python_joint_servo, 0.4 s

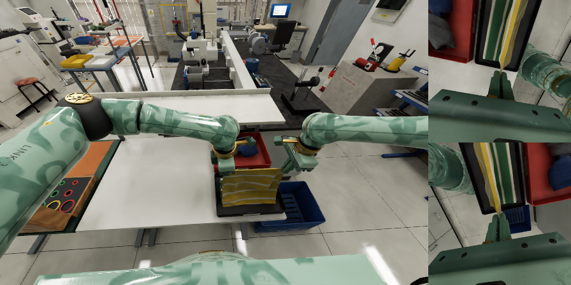R joints 101 63 -119 117 108 -75 -16, 381 -286 223, -1 11 -99, 100 0 -1, 3. L joints 90 4 -105 92 110 -81 23, 383 -63 223, 0 -10 -100, -100 0 0, 3. Torso joints 451. Base. Head -3 48. Camera 112 -4 686, 67 -3 -74, -5 -100 0
right.servo_j([1.755, 1.093, -2.084, 2.035, 1.888, -1.310, -0.287])
right.gripper.move(0.003)
left.servo_j([1.573, 0.068, -1.840, 1.612, 1.921, -1.422, 0.395])
left.gripper.move(0.003)
torso.move(0.451)
base.move(0.000, 0.000, 0.000)
head.move(-0.051, 0.836)

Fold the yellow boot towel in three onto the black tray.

right.servo_j([1.725, 1.053, -2.072, 1.964, 1.894, -1.288, -0.325])
right.gripper.move(0.005)
left.servo_j([1.547, 0.059, -1.836, 1.540, 1.919, -1.422, 0.334])
left.gripper.move(0.006)
head.move(-0.054, 0.838)
